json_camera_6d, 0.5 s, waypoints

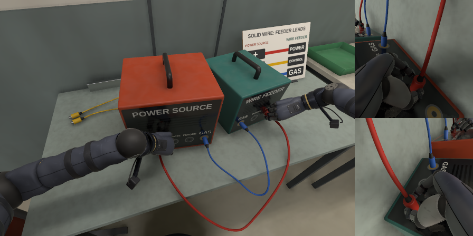R 408 -12 734, -14 7 99, -90 40 -15, 9, tips 17 30 124, 15 64 126, 6 45 63, -10 43 56, -22 42 51. L -69 107 625, -28 8 96, -95 -14 -27, 8, tips 18 -32 123, 17 -66 126, 7 -45 63, -10 -43 56, -22 -41 51. Base. Head -6 49. Camera 606, 0 -66 -75
{"right": {"position": [0.408, -0.012, 0.734], "rotation": [0.403, 0.915, -0.006, -0.905, 0.398, -0.151], "gripper": 0.009, "thumb": [0.017, 0.030, 0.124], "index": [0.015, 0.064, 0.126], "middle": [0.006, 0.045, 0.063], "ring": [-0.010, 0.043, 0.056], "little": [-0.022, 0.042, 0.051]}, "left": {"position": [-0.069, 0.107, 0.625], "rotation": [-0.115, 0.987, -0.116, -0.953, -0.143, -0.268], "gripper": 0.008, "thumb": [0.018, -0.032, 0.123], "index": [0.017, -0.066, 0.126], "middle": [0.007, -0.045, 0.063], "ring": [-0.010, -0.043, 0.056], "little": [-0.022, -0.041, 0.051]}, "base": [0.000, 0.000, 0.000], "head": [-0.099, 0.850]}

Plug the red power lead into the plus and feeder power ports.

{"right": {"position": [0.406, -0.017, 0.711], "rotation": [0.404, 0.915, -0.011, -0.905, 0.397, -0.151], "gripper": 0.013, "thumb": [0.016, 0.027, 0.124], "index": [0.015, 0.067, 0.126], "middle": [0.006, 0.045, 0.063], "ring": [-0.010, 0.044, 0.056], "little": [-0.022, 0.042, 0.051]}, "left": {"position": [-0.056, 0.098, 0.593], "rotation": [-0.060, 0.993, -0.102, -0.946, -0.089, -0.310], "gripper": 0.012, "thumb": [0.018, -0.029, 0.123], "index": [0.017, -0.069, 0.126], "middle": [0.007, -0.044, 0.063], "ring": [-0.010, -0.044, 0.055], "little": [-0.021, -0.041, 0.051]}, "base": [0.000, 0.000, 0.001], "head": [-0.099, 0.850]}
